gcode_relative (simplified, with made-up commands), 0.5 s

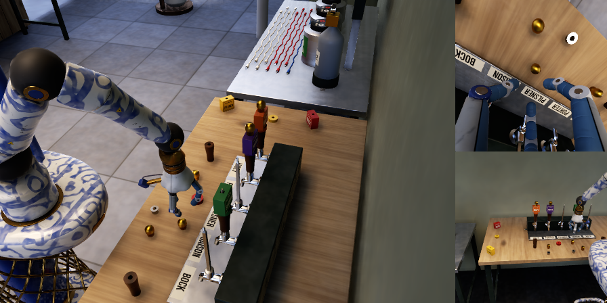R 424 169 121, 1 1 -100, -7 100 1, 47, tips 0 -31 147, 27 16 147, -27 16 147. Base. Camera 816 -451 941, -28 70 -66, 94 33 -4

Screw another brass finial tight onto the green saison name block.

G91 G1 X-13.3 Y5.6 Z-29.2 A0.0 B0.0 C0.0 S47.1
